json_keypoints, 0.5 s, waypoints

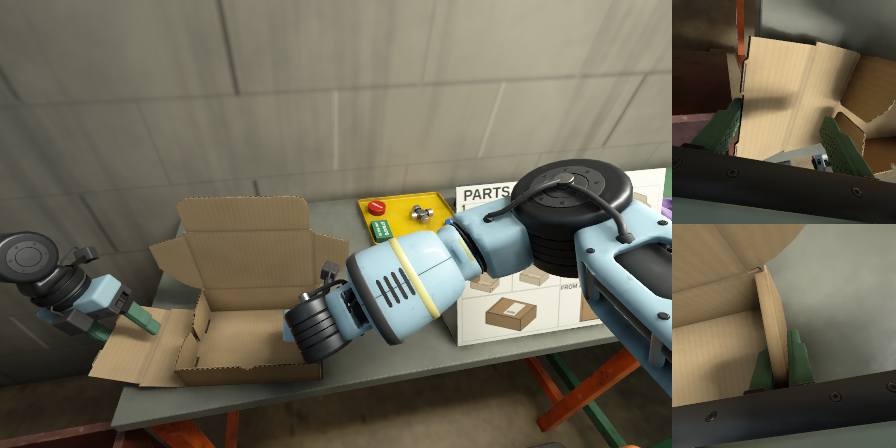R 514 -40 26, 55 -5 -83, -12 -99 -2, 9. L 533 293 57, -4 -34 -94, -11 -93 34, 80. Base. Head -10 40. Camera 183 -14 553, 76 -13 -64, -17 -98 0
{"right": {"points": [447.5, -34.0, 126.4, 515.4, -25.4, 26.7, 511.8, -54.3, 26.0]}, "left": {"points": [538.3, 333.4, 169.5, 527.4, 246.4, 73.5, 538.5, 339.4, 39.7]}, "base": [0.0, 0.0, 0.000], "head": [-0.175, 0.697]}

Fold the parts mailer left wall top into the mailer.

{"right": {"points": [447.3, -30.8, 121.7, 516.7, -29.4, 23.3, 514.2, -49.3, 23.4]}, "left": {"points": [532.7, 280.8, 232.4, 522.8, 203.8, 129.9, 533.3, 292.0, 104.3]}, "head": [-0.172, 0.698]}
